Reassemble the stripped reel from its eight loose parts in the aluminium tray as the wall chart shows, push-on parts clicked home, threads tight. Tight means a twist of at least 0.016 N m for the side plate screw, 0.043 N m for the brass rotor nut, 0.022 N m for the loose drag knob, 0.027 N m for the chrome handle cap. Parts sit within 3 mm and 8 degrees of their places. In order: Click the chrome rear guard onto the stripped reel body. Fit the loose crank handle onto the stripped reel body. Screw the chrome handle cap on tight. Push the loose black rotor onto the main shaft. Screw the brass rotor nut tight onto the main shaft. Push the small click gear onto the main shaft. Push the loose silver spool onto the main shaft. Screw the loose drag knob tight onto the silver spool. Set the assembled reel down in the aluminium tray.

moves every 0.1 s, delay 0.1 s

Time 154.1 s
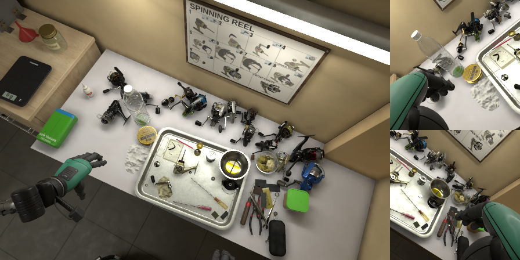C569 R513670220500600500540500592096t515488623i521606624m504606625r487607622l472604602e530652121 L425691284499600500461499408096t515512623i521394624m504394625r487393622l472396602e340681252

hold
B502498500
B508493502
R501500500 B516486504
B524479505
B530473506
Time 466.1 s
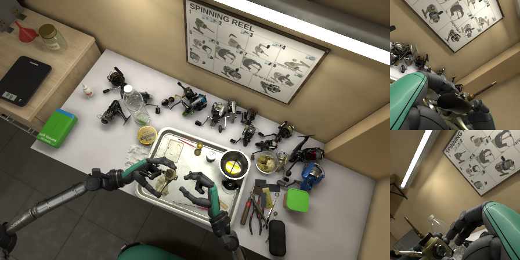C569 R499701282409502541540481590023t515528625i523566625m506566625r490540566l479539560e566711165 L480699283589500455455493411084t515505625i524408626m506402626r490457556l478458551e355699239

R501502499479501509500
R502502499478501509500
R501502500477500508500
R500501500478500508500
R500501500479500507500
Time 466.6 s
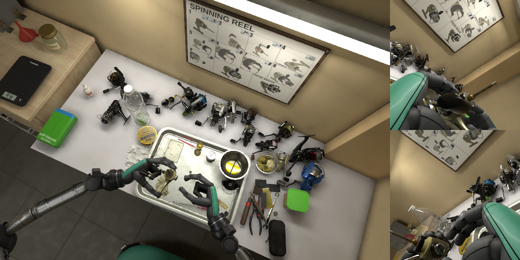C569 R499701282409501542541521589023t515528625i523566625m506566625r490540566l479539560e578682172 L480699283589500455455493411084t515505625i524408626m506402626r490457556l478458551e355699239

R499502499481500507500
R501500500482500506500
R500501500482500507500
R501500501477501509500
R501501501469501512500
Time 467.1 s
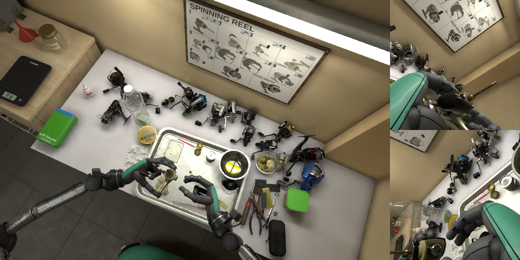C569 R498701282409501542536554576023t515528625i523566625m506566625r490540566l479539560e576657180 L480699283589500455455493411084t515505625i524408626m506402626r490457556l478458551e355699239

R501499501463501515500
R500499501460501517500
R498500501459501517500
R498500502459501517500
R497499502459501518500
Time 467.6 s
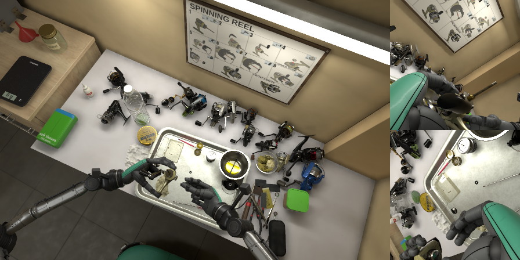C569 R497701283409502542514596526023t515528625i523566625m506566625r490540566l479539560e569640187 L480699283589500455455493411084t515505625i524408626m506402626r490457556l478458551e355699239

R497499502459501519500
R497500501468501515500
R499500500483500508500
hold
hold
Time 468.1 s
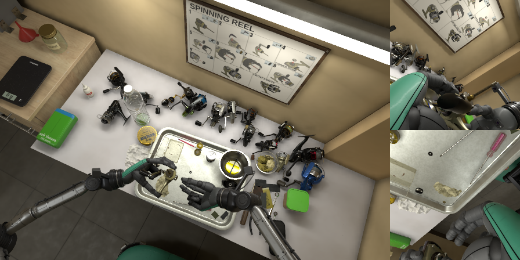C569 R497701283409502542491596475023t515528625i523566625m506566625r490540566l479539560e568647193 L480699283589500455455493411084t515505625i524408626m506402626r490457556l478458551e355699239

hold
hold
hold
R497495501515500493500e506502491
R496492502530499487500e509499483
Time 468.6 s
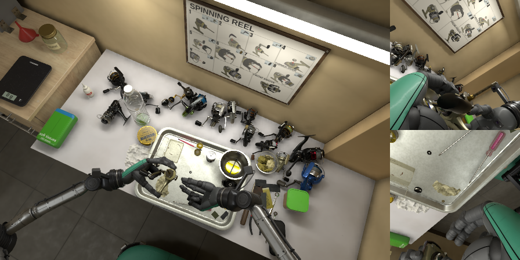C569 R497701284409502542494598481023t515528625i523566625m506566625r490540566l479539560e569647192 L480699283589500455455493411084t515505625i524408626m506402626r490457556l478458551e355699239

R497492501538499483500
R499497499538499483500
R500500499538499483500
R500501499538499483500
R500500498538499483500
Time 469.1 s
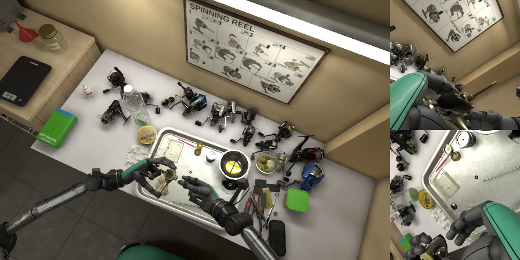C569 R496700284409502542523586545023t515528625i523566625m506566625r490540566l479539560e572645184 L480699283589500455455493411084t515505625i524408626m506402626r490457556l478458551e355699239

R500500498538499483500e491482505
R500501498538499483500e495496508
R500501499538499483500e505519505
R499502499538499483500e513540501 Le500499500
R500501499536499485500e515549496
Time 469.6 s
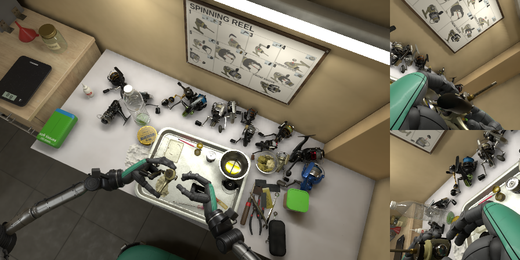C569 R495700283409502541540531586023t515528625i523566625m506566625r490540566l479539560e572649186 L480699283589500455455493411084t515505625i524408626m506402626r490457556l478458551e355699239

R501501499523500490500
R501500499510501496500
hold
hold
hold
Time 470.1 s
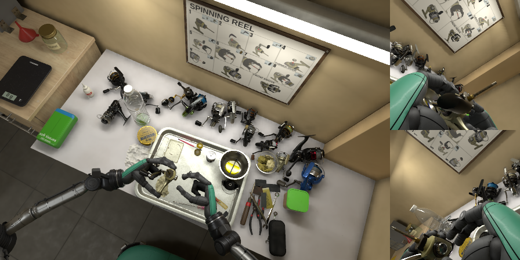C569 R496700283409502542542508590023t515528625i523566625m506566625r490540566l479539560e574657186 L480699283589500455455493411084t515505625i524408626m506402626r490457556l478458551e354699239

R500499502514499494500e504524497
R499498503529498487500e503538500
R501500501538499484500e500540504
R500500500539499483500
R500502499539499483500
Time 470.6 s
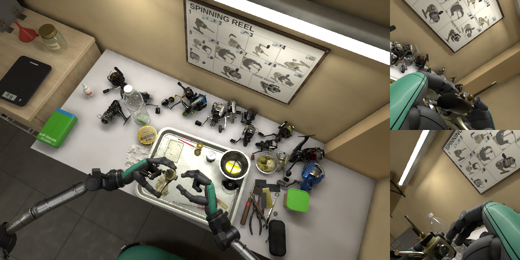C569 R496700284409503542538460584023t515528625i523566625m506566625r490540566l479539560e574671187 L480699283589500455455493411084t515505625i524408626m506402626r490457556l478458551e354699239

R500501499539498483500
R500502498538498484500
R501502498538499484500
R501502499538499484500e485510521
R501502499538499483500
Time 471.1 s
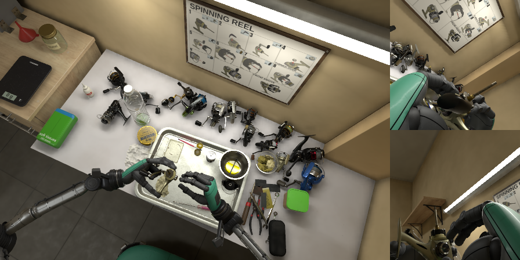C569 R497701283409502542516409539023t515528625i523566625m506566625r490540566l479539560e569678196 L480699283589500455455493411084t515505625i524408626m506402626r490457556l478458551e354699239

R500501499538498483500
R500502499536498484500e485504519
R500500500523499490500
hold
R500499500501500500500
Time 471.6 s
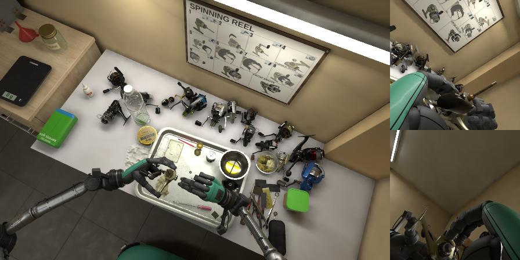C569 R497702283409503542494400493023t515528625i523566625m506566625r490540566l479539560e563679203 L480699283589500455455493411084t515505625i524408626m506402626r490457556l478458551e355699239

hold
hold
R498496503
R496494505502500499500
R496494504514499493500
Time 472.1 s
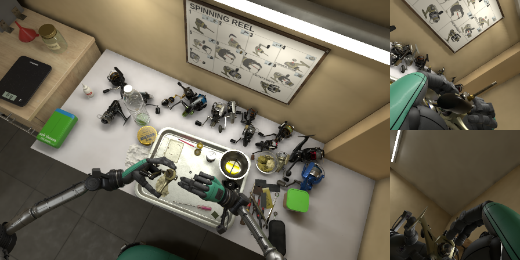C569 R496701284409502542494400492023t515528625i523566625m506566625r490540566l479539560e562679204 L480699283589500455455493411084t515505625i524408626m506402626r490457556l478458551e355699239

R499497502528499487500
R501499501535499484500e486495516
R501500501536499484500
R500499500536498484500
R500499500537498484500
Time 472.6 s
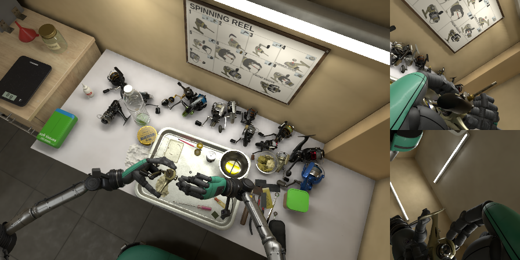C569 R496700285409502542471424442023t515528625i523566625m506566625r490540566l479539560e557677210 L480699283589500455455493411084t515505625i524408626m506402626r490457556l478458551e355699239

R500500500537499484500e493485508
R501500500536499483500
R501499500536499483500
R500499500534499484500
R494499502522499490500
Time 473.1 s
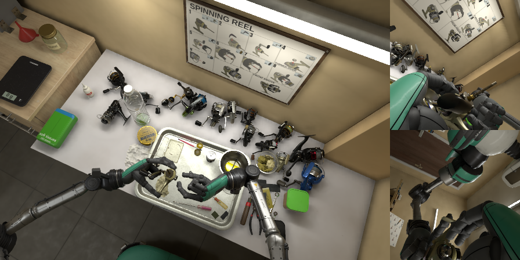C569 R496700285410502543457483411023t515528625i523566625m506566625r490540566l479539560e556669212 L480699283589500455455493411084t515505625i524408626m506402626r490457556l478458551e355699239

R489499504t500504500i500498500m500498500 Lt502468502
R490500504501499499500t500506500i500495500m500496500
Rt500506500m500496500
Rt500505500i500495500m500496500
Rt500505500i500495500m500496500
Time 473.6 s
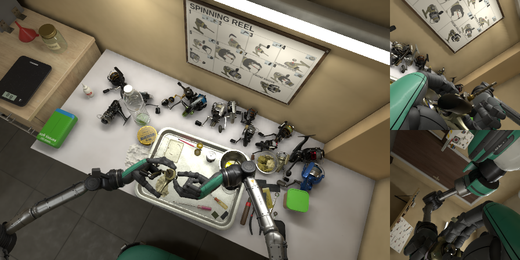C569 R493700287409502542458492410012t515534625i524561625m506562625r490540566l479539560e554668213 L480699283589500455455493411084t515505625i524409626m506402626r490457556l478458551e355699239

Rt500505500i500495500m500495500
Rt500500499i500495500m500501500
Ri500494500
Rt500507498i500498499m500496498
Rt501510498i499498498m500494498r500500498l500500498
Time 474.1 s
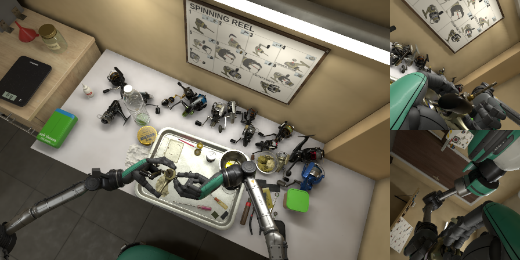C569 R493700286409502542458491410007t515536624i524555626m506561625r490540566l479539560e554668213 L480699283589500455455493411084t515505625i524409626m506402626r490457556l478458551e354699239

Rr500500497
Ri499498499l501500497
Rt500505499i500499500m500495498r500500497
Rt500506498r500500497l500500498
Rt500507497l500500498
Rt500508497i500498499m500494498r500501498l500500498
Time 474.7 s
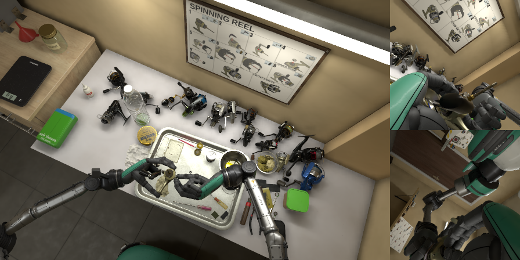C569 R493700286409502542458491410001t516541623i523554624m506560625r490540561l479539555e554668213 L480699283589500455455493411084t515505625i524409626m506402626r490457556l478458551e354699239

Rt500508497i499498499r500501498l500501498
Rt500508497i499497499m499493497r500501498
Rt500510497r500501498l500501498
Rr500501498
R499500500492501504500m500493497l500501498 Lt500468502m501517500
R498500501477501511500t501510496r499501498e494512504
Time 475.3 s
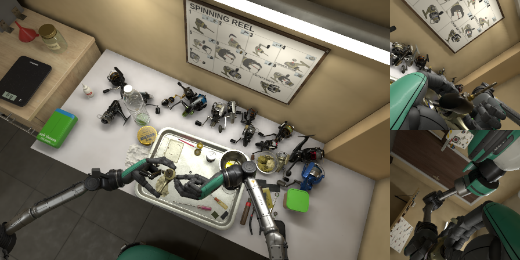C569 R493700286409503542458491410000t516543623i523553624m506560626r490542558l478541552e554669213 L480699283589500455455493411084t515505625i524409626m506403626r490457556l478458551e354699239

R497500501464501516500
R497499501459501518500
R497499500459501519500
R498499500459501519500e507515492
R498499500459501519500 Lt502468502i498518500
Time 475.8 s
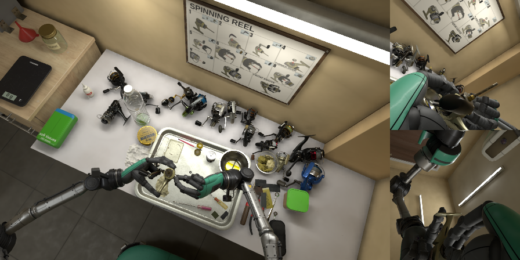C569 R493701286409503542468430435000t516543623i523554624m506560626r490542556l478542551e554678212 L480699284590500455456493411084t514505625i524409626m507402626r490457556l478458551e354699239

R498499500459502519500
R498498500459502519500e516504483
R498498500458502518500
R498498500458502518500 Lt503468502
R498499500458502518500e517497480
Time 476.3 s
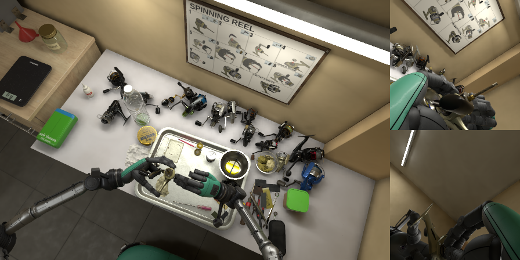C569 R493700286409503541497400499000t516543623i523554624m506560626r490542556l478542551e563680204 L480699284590500456456493411084t514505625i523409626m507402626r490457556l478458551e354699239

R498499500459502519500
R498498500459501518500e515492481
R498499500458501518500
R498498501458501518500e514488481
R498499500458502518500
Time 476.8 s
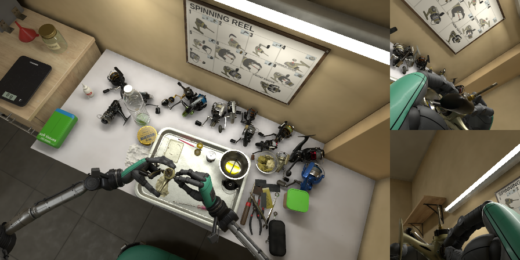C569 R492700286409502541527428563000t516542623i523553624m506560625r490542556l478542551e570676194 L479699284590500456456493411084t514505625i523408626m506402626r490457556l478458551e354699239

R498499500459502518500e511486482 Lt504468502m499518500
R498499500459502518500
R499498501459501518500
R499499501458501518500e505474491
R499499500458501517500
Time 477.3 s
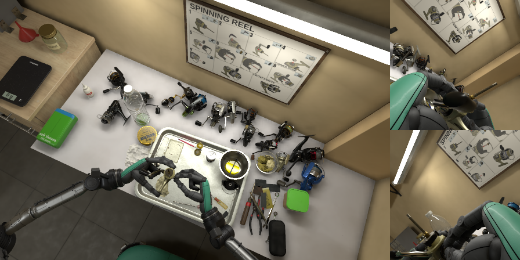C569 R492700286409501542542497591000t516542623i523553624m506559625r490542556l478542551e575668186 L479699284590500456456493411084t516505625i523408626m505402626r490457556l478458551e354699239

R498500500458501517500
R498500500458501518500e488443508 Lt501468501e501501501
R499499500458501518500
R499499501458501517500
R499499501458501518500
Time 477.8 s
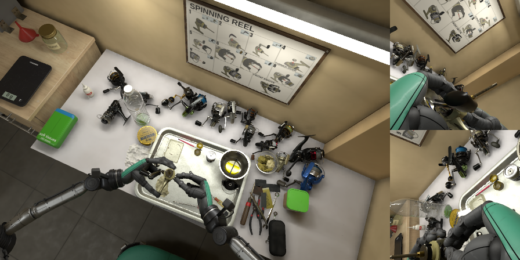C569 R492699286409501542531568566000t515542623i523553624m506560626r490542556l478542551e570644188 L480699284589500455455492411084t516505625i523409626m505403626r490457556l478458551e354699239

R499499501458501518500e489483508
R499499500467501514500e496499507 Lt500468502i500518500m501516499
R500500500482500506500
R499500500
R498500500499500500500
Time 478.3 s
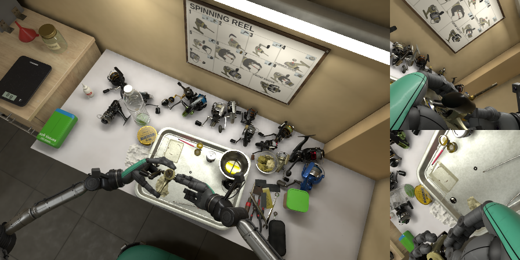C569 R492699286409502542512596523000t515543623i523553624m506560626r490542556l478542551e567640190 L480699283589500455455492411084t514506625i523409626m505403626r490457556l478458551e354699239

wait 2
Rt501509497r500501500
Rt501504498i500501499m500496497r500500501l500499501
Rt500493501i500507501m500501499r500499504l501497503
Rt500486501i501512501m500505499r500499506l501498507
Rt500485501m500506500r500499505
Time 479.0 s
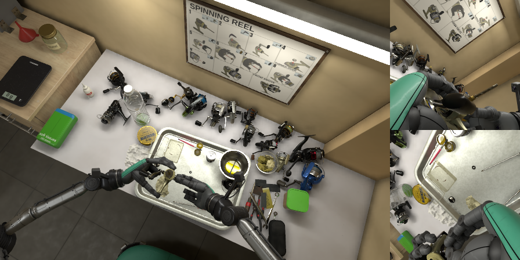C569 R492699286409502542512597523003t516541623i523557625m506560625r490542559l478539553e567640190 L480699283589500455455492411084t514506625i523409626m506403626r490457556l478458551e354699239

Rt499486501r500500502
Rt499489501r500500502l500500502
Rt499490501r500500502
hold
Rt498492502r500500502
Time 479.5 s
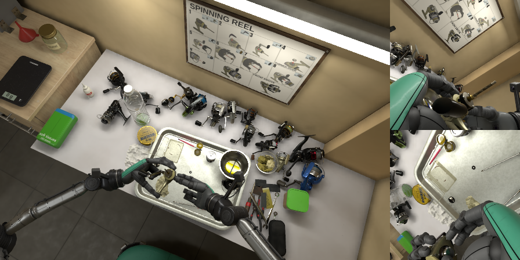C569 R492699286409502542512597523022t516528623i524566625m506566625r490541564l478539559e567641191 L480698283589500455455493411084t514506625i524410626m506403626r490457556l478458551e354699239

hold
Rt500501501r500499501
Rt501506499r500499501
Rt501506499
Rt501506499 Lt502467502i499516500
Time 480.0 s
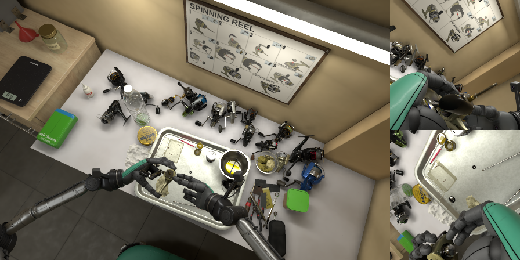C569 R491699286409502542512597523027t515524625i524566625m506566625r490540566l478539559e567640191 L480699283589500455455493411084t514506625i523410626m506403626r490457556l478458551e355699239

hold
R503500497500501501500t500503500i500499500
R507501493501503502500t500507498i499497499m500497499r500500499l501500499e510508488
R509502492510504498500t501509498i499495499m500495499r500500497l501500497e512511485
R506502495526502489500t501509498i499495499m500495499e507503488
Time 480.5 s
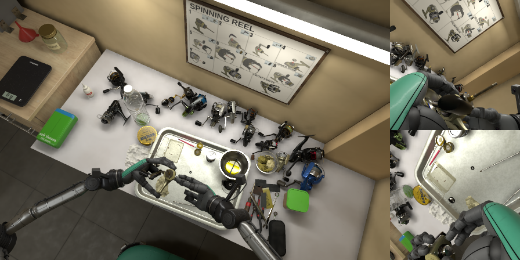C569 R494700285411500545513595527016t515532623i523563624m506564624r490540565l479539558e570643187 L480699283589500455455493411084t514506625i523409626m506403626r490457556l478458551e355699239

R501499498538500482500t500497501i500501501m500501501r500500501l500500502e497490497
R499498499543500479500t499494502l500500502e489483507
R498498498544499479500e491494512
R500500499543500478500l500500501e502518510
R500501499543500479500e513541506
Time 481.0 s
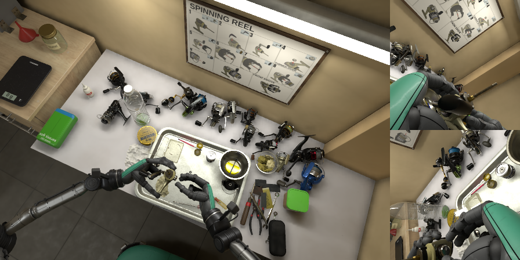C569 R494699284410499544539546580019t515529624i523564625m506564625r490540566l479539559e568642189 L480699283589500455455493411084t514506625i523409626m506403626r490457556l478458551e355699239

R500501500543500479500e516555501
R500501500544500479500e512560501
R500500500544501480500e507559500 Lt503467502
R500501500544500480500e501553503
R501501500544500479500
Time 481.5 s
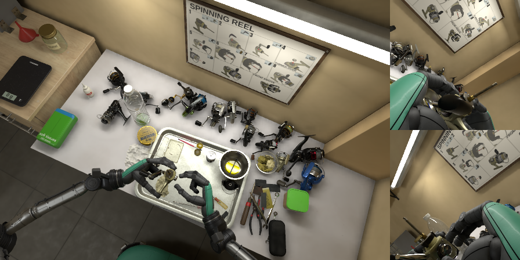C569 R494700284411500545542465584020t515529625i523564625m506564625r490540566l478539560e573668190 L480699283589500455455493411084t515506625i523409626m506403626r490457556l478458551e355699239

R501502501544500479500
R501501501544500479500e486516522
R500502500544500479500
R500501500543500479500e483509523
R500500501543500480500
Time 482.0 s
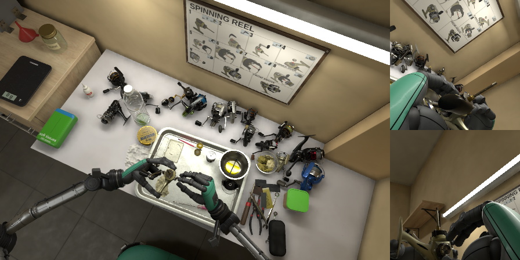C569 R495701284411500546516407532020t515529625i523564625m506564625r490540566l478539560e567677199 L480699283589500455455493411084t515506625i523409626m506403626r490457556l478458551e354699239

R501500501543499479500
R501501501543499479500e482501521
R501500501543500479500
R500499501543500479500
R500499500543500479500
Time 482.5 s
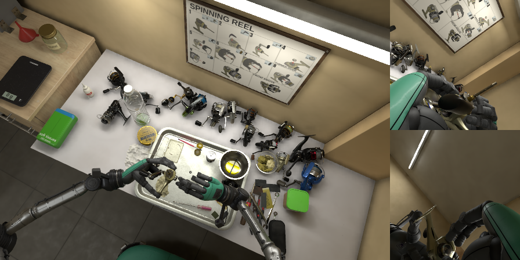C569 R495701284411500546480411460020t515529625i523564625m506564625r490540566l478539560e559677208 L480699283589500455455493411084t515506625i523409626m506403626r490457556l478458551e355699239

R500499500543500479500
R500499500543499479500 Lt501466502i500516500
R501499500543499478500
R501499500542500478500
R498499501534500483500
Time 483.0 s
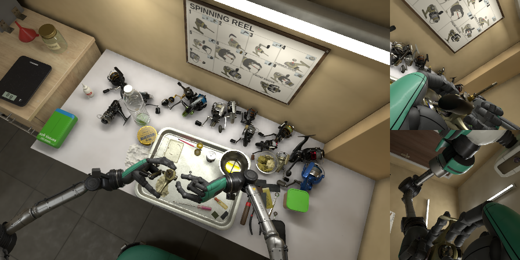C569 R495701285411499546456474414020t515529625i523564625m506564625r490540566l478539560e557670211 L480699283589500455455493411084t515506625i524409626m506403626r490457556l478458551e355699239

R492499504518500491500
R491500504t500506500i500495500m500495500
R494500503
Rt500506500i500494500m500495500
Rt500505500i500494500m500500499
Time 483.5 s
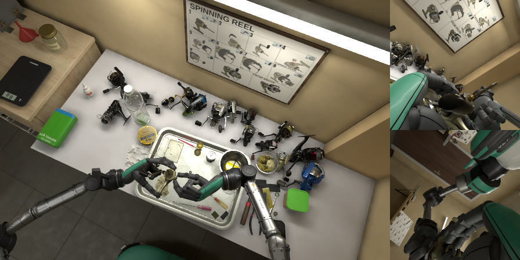C569 R492701286411499546454491411010t515534625i523559626m506561626r490540566l478539560e556668212 L480699283589500455455493411084t515506625i524409626m506403626r490457556l478458551e354699239

Rt500505500i500494500m500501500
Rt500500499i500494500
Rt500504498i500498499m500498499
Rt501508497i499498498m500495498r500500498l501500498
Rr500500497
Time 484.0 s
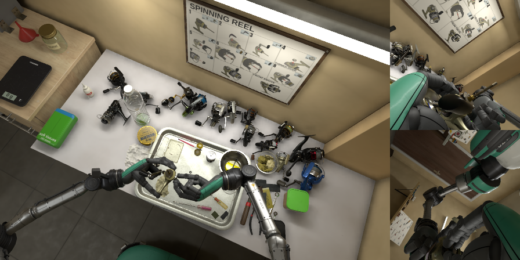C569 R493701286411500546454491412004t515538624i523553625m506561625r490540566l479539559e556668212 L480699283589500455455493411084t515506625i524409626m506403626r490457556l478458551e354699239

Rl501500497
Rt500505499m500496499r500500497
Rr500500497l500500498
R499499500491500504500l500501498
R499499500475500512500m499495498r500501498l500501498e495512504
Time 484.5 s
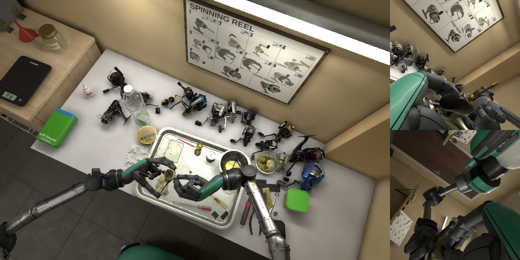C569 R493701286411500546454487412002t516540624i523552624m507561625r490540561l479539555e556669212 L480699283589500455455493411084t515506625i524409626m506403626r490457556l478458551e354699239

R499500500462500519500t499504499i500499500r500501498
R499500500457500522500l500501499
R498499500457500522500t499503499m500495498r500501499e502520495
R498499499457500522500r500501500
R499499499457501521500i500499500
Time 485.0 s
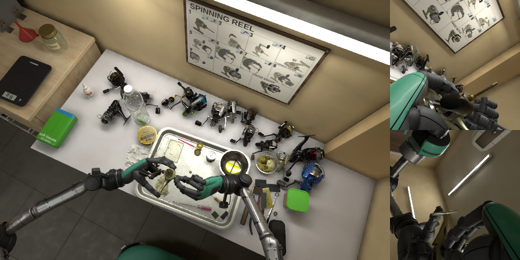C569 R492701286411500545473421445001t516540624i523552624m506560625r490541559l478541554e556678210 L480699284589500455455493411084t515505625i524409626m506403626r490457556l478458551e354699239

R499500499457501521500t499504499r500500501l501500501e514509485
R499499500457501522500
R499499500457501522500t500505498m500497499
R499499500457500521500t501506498i500498499m500496499e517499480
R499499499457500521500t501507497m500496498r500500499l500500499
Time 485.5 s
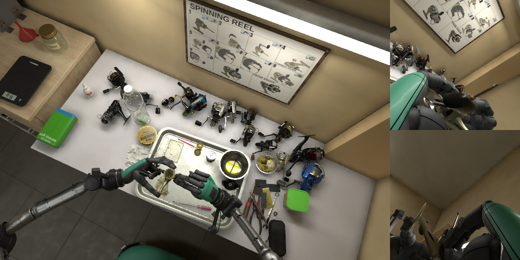C569 R493701286411500545509402516000t516541623i523552625m506559625r490541560l479541555e564681201 L480699284589500455455493411084t515505625i524409626m506403626r490457556l478458551e354699239

R498499499457501521500t501508498i499497499m500495498r500501498e516493480
R498499499457501521500
R498498500457500521500t501509497i499496499r499501498l500501498
R499498500457500521500t501510496i499495498m500494497r499501498e513488480
R499498500458500520500
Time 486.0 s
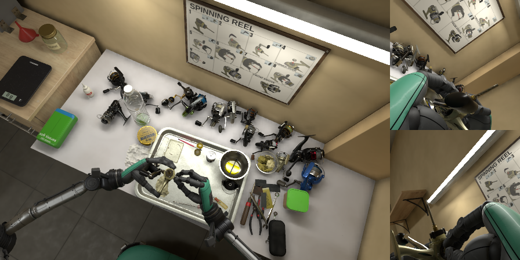C569 R492700286411499545539449576000t515543623i524552625m506560625r490542558l478541552e572677191 L480699284589500455455493411084t515505625i524409626m506403626r490457556l478458551e354699239

R499499501458500520500e509482485
R499499501457500520500
R499499500457500520500
R499499499457500520500e501460497
R498500500457500520500
